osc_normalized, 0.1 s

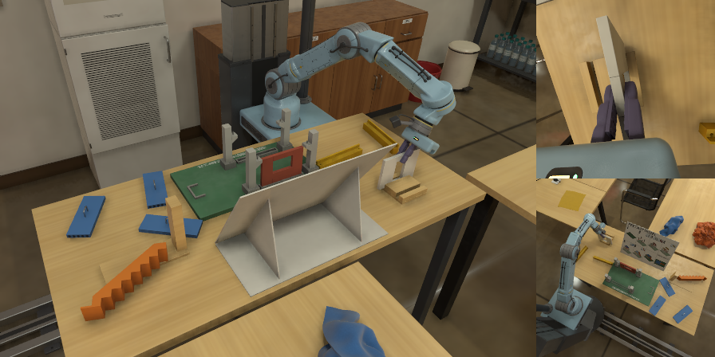R 685 18 101, 0 -50 -86, -100 0 0, 10. Base. Camera 1393 -872 809, -68 42 -60, 51 86 2

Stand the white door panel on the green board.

[0.000, 0.000, 0.000, 0.000, 0.000, 0.000, 1.00, 0.000, 0.000, 0.000]
